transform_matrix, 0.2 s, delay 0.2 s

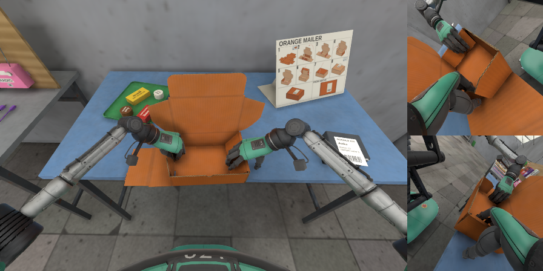R 399 -145 33, 1 8 -100, -2 100 8, 83, tips 15 1 126, 20 97 127, 4 100 126, -13 95 122, -28 96 106. L 449 108 18, 15 0 -99, 2 100 0, 0, tips 15 -38 124, 20 -50 125, 5 -50 125, -12 -49 121, -27 -48 109. Base. Head 0 48. Camera 97 0 577, 63 0 -77, 0 -100 0
right matrix: -1.000 -0.017 0.009 0.399 -0.017 0.997 0.078 -0.145 -0.010 0.078 -0.997 0.033; gripper: 0.083; thumb: 0.015 0.001 0.126; index: 0.020 0.097 0.127; middle: 0.004 0.100 0.126; ring: -0.013 0.095 0.122; little: -0.028 0.096 0.106
left matrix: -0.988 0.022 0.152 0.449 0.022 1.000 -0.001 0.108 -0.152 0.002 -0.988 0.018; gripper: 0.000; thumb: 0.015 -0.038 0.124; index: 0.020 -0.050 0.125; middle: 0.005 -0.050 0.125; ring: -0.012 -0.049 0.121; little: -0.027 -0.048 0.109
base: 0.000 0.000 0.000
head: -0.001 0.836

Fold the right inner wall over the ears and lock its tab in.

right matrix: -1.000 -0.018 0.006 0.401 -0.017 0.997 0.077 -0.148 -0.007 0.077 -0.997 0.032; gripper: 0.090; thumb: 0.015 -0.007 0.125; index: 0.020 0.102 0.126; middle: 0.004 0.103 0.126; ring: -0.013 0.102 0.122; little: -0.028 0.101 0.104
left matrix: -0.990 0.021 0.141 0.448 0.022 1.000 0.009 0.111 -0.141 0.012 -0.990 0.004; thumb: 0.019 -0.069 0.109; index: 0.019 -0.035 0.118; middle: 0.004 -0.043 0.122; ring: -0.012 -0.045 0.120; little: -0.027 -0.048 0.108
head: -0.001 0.834
